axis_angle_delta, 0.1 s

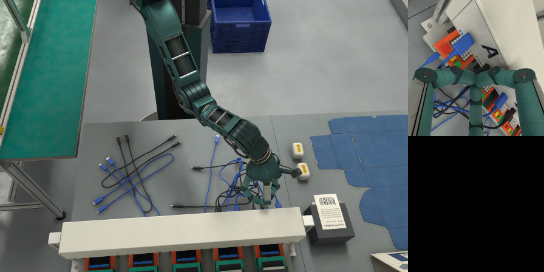R 454 505 174, 55 27 -79, 73 -62 29, 1, tips 0 -9 137, 6 3 135, -9 5 137. Base. Camera 838 428 1086, -50 -15 -85, -35 94 4

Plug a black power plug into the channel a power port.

position: -0.4 -0.2 -0.1; rotation: -0.58 0.23 -0.78 0.1; gripper: 0.0; thumb: 0.0 1.0 -0.7; index: -0.8 -0.4 -0.6; middle: 1.1 -0.7 -0.9
